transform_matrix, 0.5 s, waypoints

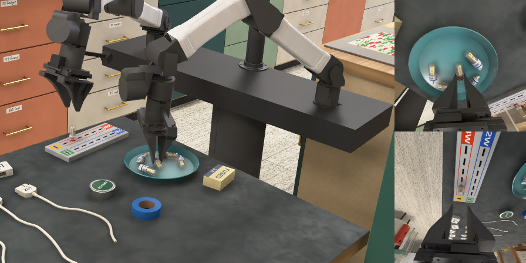R 573 -114 108, 32 1 -95, -3 100 0, 32. L 510 102 21, -4 -14 -99, 84 -54 4, 15. Camera 1528 945 697, -74 -53 -41, -61 79 8
right matrix: -0.947 -0.030 0.319 0.573 -0.028 1.000 0.010 -0.114 -0.319 0.000 -0.948 0.108; gripper: 0.032
left matrix: 0.538 0.842 -0.043 0.510 0.831 -0.538 -0.140 0.102 -0.141 0.039 -0.989 0.021; gripper: 0.015

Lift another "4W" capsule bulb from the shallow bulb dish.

right matrix: -0.947 -0.030 0.319 0.573 -0.028 1.000 0.010 -0.114 -0.320 0.000 -0.948 0.108
left matrix: 0.472 0.878 -0.080 0.502 0.866 -0.479 -0.143 0.107 -0.164 -0.002 -0.987 0.041; gripper: 0.011
